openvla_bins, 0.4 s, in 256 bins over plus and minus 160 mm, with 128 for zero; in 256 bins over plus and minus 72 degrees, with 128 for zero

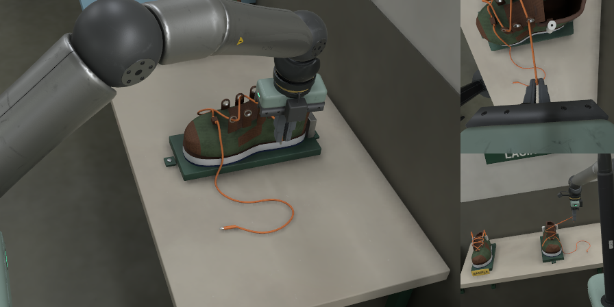R 95 -36 1159, -7 65 76, 98 -12 19, 5. Camera 932, 5 -73 -68

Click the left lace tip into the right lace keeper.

147 153 53 135 134 136 0
